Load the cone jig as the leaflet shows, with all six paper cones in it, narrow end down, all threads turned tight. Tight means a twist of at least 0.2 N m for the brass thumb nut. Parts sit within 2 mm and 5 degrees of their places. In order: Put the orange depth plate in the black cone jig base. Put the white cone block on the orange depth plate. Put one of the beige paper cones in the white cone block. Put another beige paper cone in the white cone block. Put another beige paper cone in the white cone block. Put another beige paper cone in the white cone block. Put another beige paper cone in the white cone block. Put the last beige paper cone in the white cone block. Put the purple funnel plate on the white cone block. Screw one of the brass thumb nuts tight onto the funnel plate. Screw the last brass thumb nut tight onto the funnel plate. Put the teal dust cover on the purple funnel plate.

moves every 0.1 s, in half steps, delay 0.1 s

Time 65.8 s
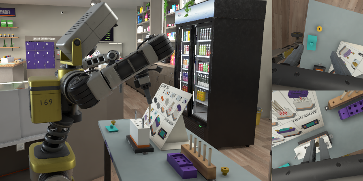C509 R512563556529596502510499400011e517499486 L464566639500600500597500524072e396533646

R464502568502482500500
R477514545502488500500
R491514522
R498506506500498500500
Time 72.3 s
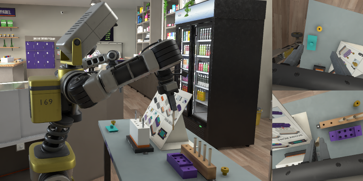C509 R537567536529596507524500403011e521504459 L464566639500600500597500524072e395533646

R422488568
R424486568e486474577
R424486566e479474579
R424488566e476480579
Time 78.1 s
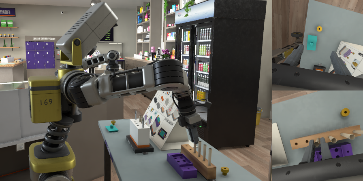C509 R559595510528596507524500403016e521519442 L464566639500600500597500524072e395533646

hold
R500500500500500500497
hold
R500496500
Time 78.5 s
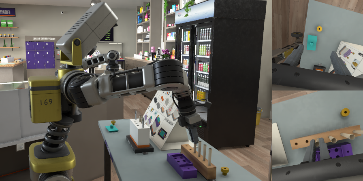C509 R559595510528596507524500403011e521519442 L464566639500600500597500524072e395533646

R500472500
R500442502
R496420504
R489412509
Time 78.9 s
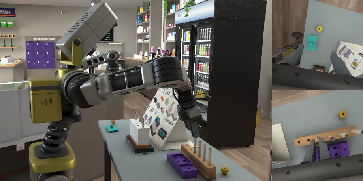C509 R559587510529596507524500403011e520517441 L464566639500600500597500524072e395533646

R475416525e489458511
R458426542
R441444557
R432464566
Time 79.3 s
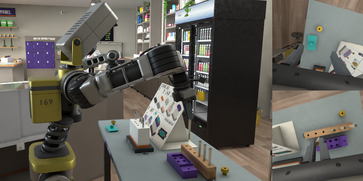C509 R552569517529596507524500403011e517508443 L464566639500600500597500524072e395533646

R428476570
R426480572e500464564
R426482572e496462568
R426482572e494466572
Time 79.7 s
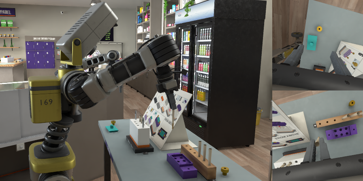C509 R536564532529596507524499403011e518501455 L464566639500600500597500524072e395533646

R426482570e492472574
R426482570e486474577
R426480572e481474579
R426480572e477476581
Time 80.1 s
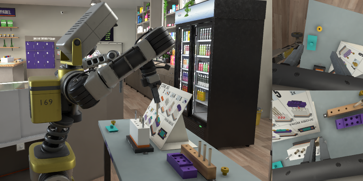C509 R520560547529596506524499403011e516494471 L464566639500600500597500524072e395533646

R426480572e471480581
R426484570e467486580
R430500566e468494578
R439518559
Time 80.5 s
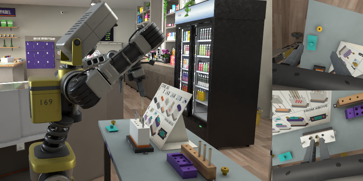C509 R504556562529596506524499403011e510490489 L464566639500600500597500524072e395533646

R460536538 L500500500
R483546515
R498532502
hold
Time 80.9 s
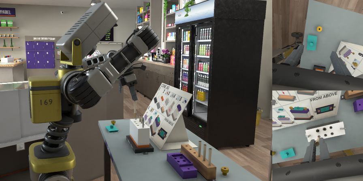C509 R496564569528596506524499403011e506492500 L464566639500600500597500524072e395533646

R500500500
hold
R500504500
R500518500498498500500
R500536500
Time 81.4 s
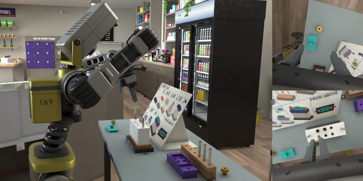C509 R497565569528596507524500403011e507492501 L464566639500600500597500524072e395533646

R502552502
R502562500
R500568500e505522520
R500570500e503524522
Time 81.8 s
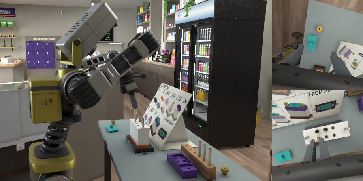C509 R497575569528596506525499403011e508496504 L464566639500600500597500524072e395533646

R500558500e503522520
R500540500
R500520500
hold
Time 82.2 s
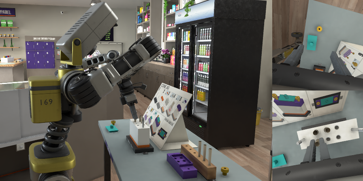C509 R497587569528596506525499403011e509501508 L464566639500600500597500524072e395533646

hold
R500500500500502502507
hold
R500500500500500500500
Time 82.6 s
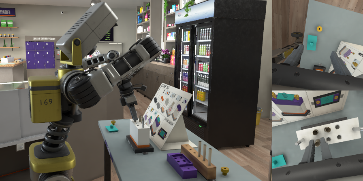C509 R497588569528596506524499403018e509501508 L464566639500600500597500524072e395533646

hold
R500494500
R502470498
R506444492
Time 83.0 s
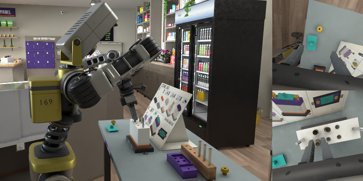C509 R497587569528596506524499403018e509501508 L464566639500600500597500524072e395533646

R528448470
R553466443
R568488426
R573500422500500500504e529496410
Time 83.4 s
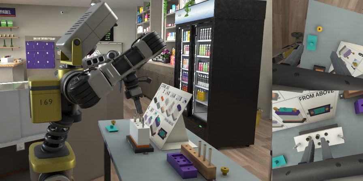C509 R505577561528596506524499403018e512497497 L464566639500600500597500524072e395533646

R575504422e523500409
R575504422
R573506422
R573506422
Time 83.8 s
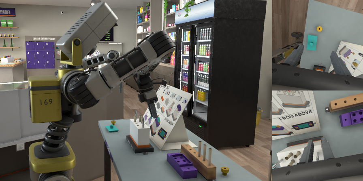C509 R521578544528596507525500403022e518497477 L464566639500600500597500524072e395533646

R573506422
R575506422e497518414
R575506422e491516417
R575504422500500498500e491526419
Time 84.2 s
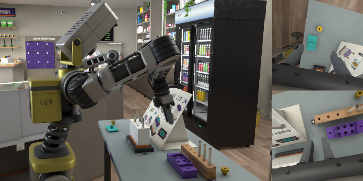C509 R537580527528596507525500403022e519502457 L464566639500600500597500524072e395533646

R573504422e493544417
R573506422e490546427
R572510424e490548437
R566518430e491550447
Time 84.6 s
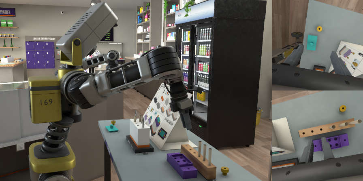C509 R553581510528596507525500403022e517510440 L464566639500600500597500524072e395533646

R547538449e496540468
R528554472e501528486
R511558489e506520500
R502550498e508522502
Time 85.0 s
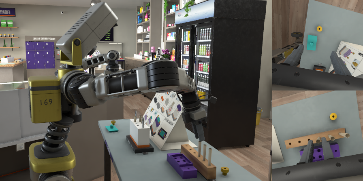C509 R562590500528596507525500403022e516519433 L464566639500600500597500524072e395533646

R500528500
R500510500
hold
hold
R500498502502500500497
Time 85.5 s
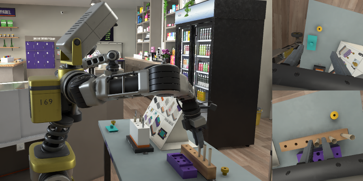C509 R562595500529596507525499403022e517522433 L464566639500600500597500524072e395533646

hold
R500500500500500500497
hold
R500500500500500500497
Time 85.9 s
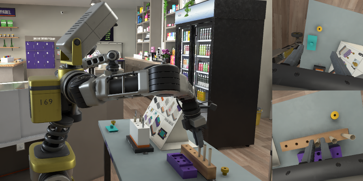C509 R562595500529596507525500403016e517522433 L464566639500600500597500524072e395533646

hold
R500500500500500500497
hold
R500496500
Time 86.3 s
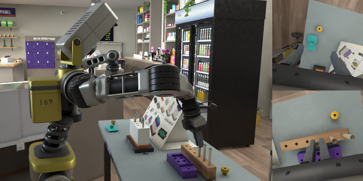C509 R562595500529596507525500403011e517522433 L464566639500600500597500524072e395533646

R500472500
R500444500
R496424504
R491414510
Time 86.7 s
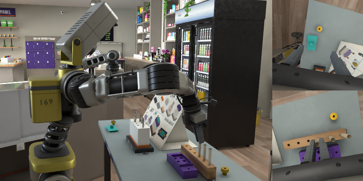C509 R562589500529595507525500403011e516520432 L464566639500600500597500524072e395533646

R477418525
R460428542
R445450557e504460534
R436470566e509460547
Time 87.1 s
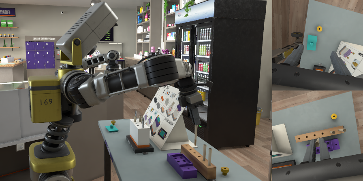C509 R557572505529595507525500403011e515514434 L464566639500600500597500524072e395533646

R432484572e513466555
R430488572e513468561
R430490572
R430490574
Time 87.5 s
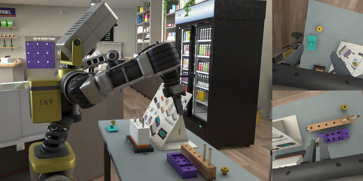C509 R542567520529596507524500403011e517506445 L464566639500600500597500524072e395533646

R430490574
R430490572
R430488572e491468584
R430488572500500500500
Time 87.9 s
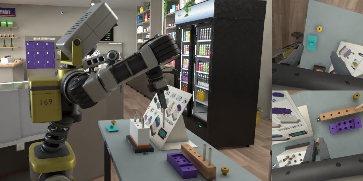C509 R527565536529596507524500403011e519500462 L464566639500600500597500524072e395533646

R430488572
R434492568
R451504553
R468516534
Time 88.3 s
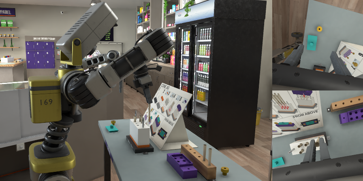C509 R512562552529595506524499403011e515495480 L464566639500600500597500524072e395533646

R485514517
hold
R500500500
hold
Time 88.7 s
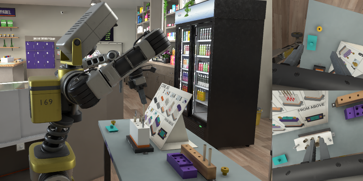C509 R507564556529596507524499403011e514495486 L464566639500600500597500524072e395533646

R500504500
R500518500500500502500
R500536500
R502552500e507514510
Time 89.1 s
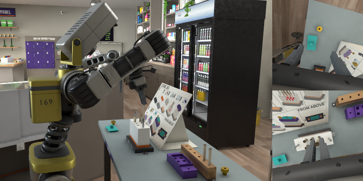C509 R507566556528596507524500403011e515496487 L464566639500600500597500524072e395533646

R500562500
R500568500
R500570498
R500558500
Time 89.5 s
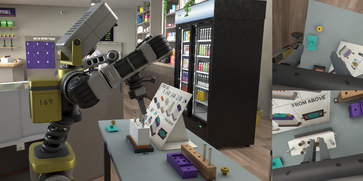C509 R507579557528596506524500403011e517500490 L464566639500600500597500524072e395533646

R500540500
R500520500
hold
hold
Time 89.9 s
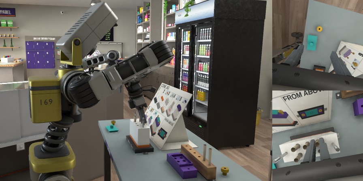C509 R507588556528596507524500403011e518505493 L464566639500600500597500524072e395533646

R500500500500500500507
hold
hold
hold
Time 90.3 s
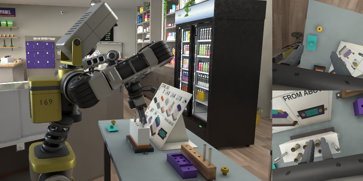C509 R507588556528596507524500403018e518505493 L464566639500600500597500524072e395533646

R500496500
R500472500
R504446496
R519434477
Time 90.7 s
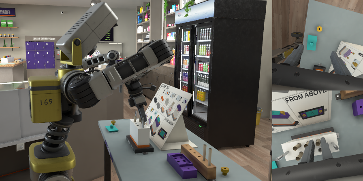C509 R507584556528596507524500403018e518504492 L464566639500600500597500524072e395533646

R539440456e500472428
R556468435e507488412
R562496425500500500504e513506407
R567508422e511516406
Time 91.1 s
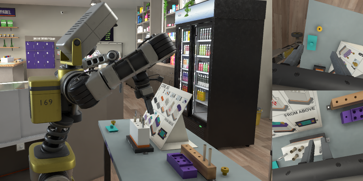C509 R517574546528596507524500403020e518499478 L464566639500600500597500524072e395533646

R567510422e505520408
R567510422e499524410
R567510422e495526414
R566510424e491526417
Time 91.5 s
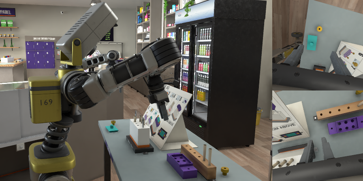C509 R531577529528596507524500403022e520503458 L464566639500600500597500524072e395533646

R566510424e486528423
R567510422e482530427
R567508422e480530433
R569508422e477528439
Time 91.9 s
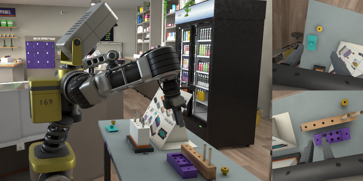C509 R546579512528596507524500403022e517510440 L464566639500600500597500524072e395533646

R566512424e479528449
R564516428e483538455
R558526433e486542461
R541542452500500498500
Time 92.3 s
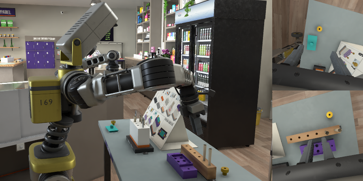C509 R560582496528596507524500403022e513517429 L464566639500600500597500524072e395533646

R521554475
R506556492
R502548498
R500528500
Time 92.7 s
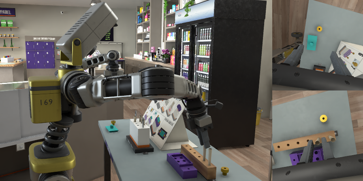C509 R564593491529596507525500403022e512523426 L464566639500600500597500524072e395533646

hold
hold
hold
R500500500500500500497
R500500500500500500496
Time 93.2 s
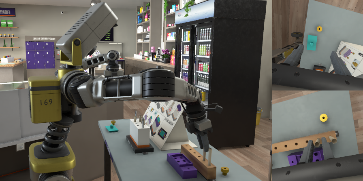C509 R564595491529595507524500403022e513524426 L464566639500600500597500524072e395533646

hold
R500500500500500500497
hold
R500500500500500500497
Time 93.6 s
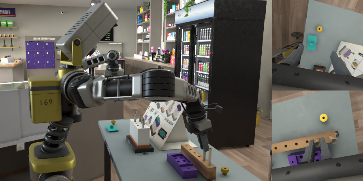C509 R564595491529595507524500403015e513524426 L464566639500600500597500524072e395533646

hold
R500500500500500500497
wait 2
R500494500
R500470500
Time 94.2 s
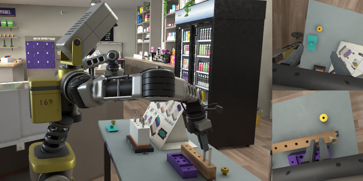C509 R564595491529595507524500403011e513524426 L464566639500600500597500524072e395533646

R500442502500500500496
R496420506500500500509
R489410511e492468502
R474414527e497462512
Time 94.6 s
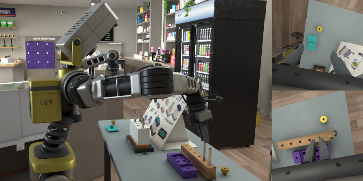C509 R564584491529595507524500403011e511522425 L464566639500600500597500524072e395533646

R459426546
R444446561
R436464570
R432474576
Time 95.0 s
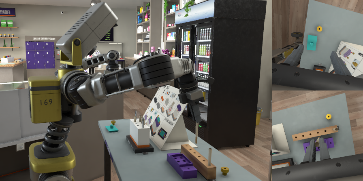C509 R555568500529595507524500403011e512514429 L464566639500600500597500524072e395533646

R429478578e515458555
R429480578e513456561
R430478576e510458567
R430480576e508460571
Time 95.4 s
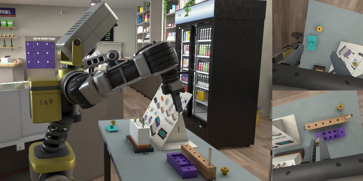C509 R540563516529595507524499403011e515505441 L464566639500600500597500524072e395533646

R429480578e504462576
R431478578e499464580
R432478576e493464584
R430478576
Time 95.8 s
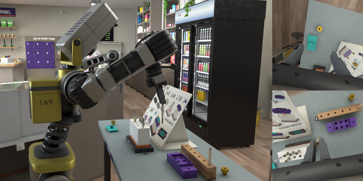C509 R525558533529595507524499403011e516497458 L464566639500600500597500524072e395534646

R430480576
R431480578
R432486576
R438512569e473488583
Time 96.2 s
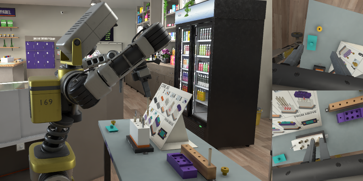C509 R510554550529596507524500403011e513490477 L464566639500600500597500524072e395533646

R449540557
R470554532
R489554511
R498534502
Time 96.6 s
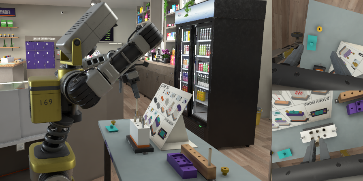C509 R499560562529595507524499403011e509490493 L463566639500600500597500524072e395533646

hold
hold
hold
R502518500
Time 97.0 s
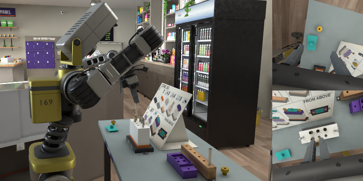C509 R498564562529596507524500403011e509492494 L464566639500600500597500524072e395533646

R502538500
R500554500
R500560500
R500568500e507522522
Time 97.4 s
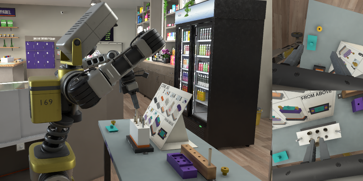C509 R499573562529596507524500403011e511494496 L464566639500600500597500524072e395533646

R500570500e507524522
R500558498e505522518
R500540498
R500520500
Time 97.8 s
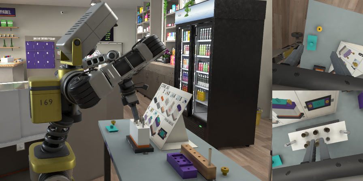C509 R499586562529596507525500403011e512500501 L464566639500600500597500524072e395533646

hold
hold
hold
R500500500500500502510
R500500500500500502507
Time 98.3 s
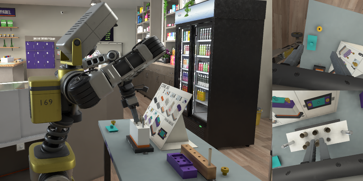C509 R499588562529596507525500403011e512501502 L464566639500600500597500524072e395533646

hold
hold
R500484500
R502456500
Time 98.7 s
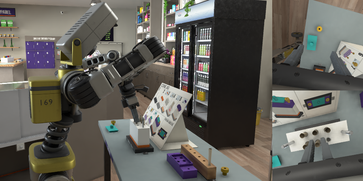C509 R499588562528596507525500403018e513501501 L464566639500600500597500524072e395533646

R511438487
R528434466
R545450444
R558478429e517490413
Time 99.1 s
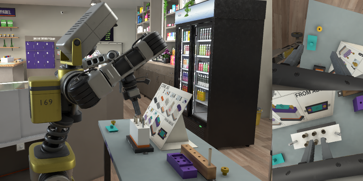C509 R501577559528596507525500403018e513496493 L464566639500600500597500524072e395533646

R564498424500500500504
R567504422
R567506420
R565506420
